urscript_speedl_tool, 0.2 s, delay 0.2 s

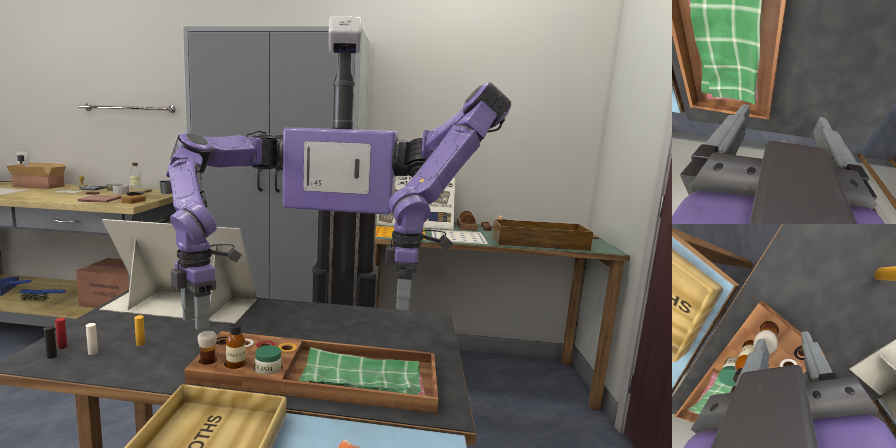R -290 414 952, -1 100 -1, -67 0 74, 49. L 169 381 1036, 0 100 1, 16 -1 99, 94. Base. Camera 533, 1 20 98, 100 -3 0

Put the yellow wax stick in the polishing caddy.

speedl(in_tool([0.018, 0.193, 0.020, 0.02, 0.02, -0.62]), a=5) # right
rq_move(132) # right
speedl(in_tool([0.000, 0.000, 0.000, 0.00, 0.00, 0.00]), a=5) # left
rq_move(1) # left
set_base([0.000, 0.000, 0.00])
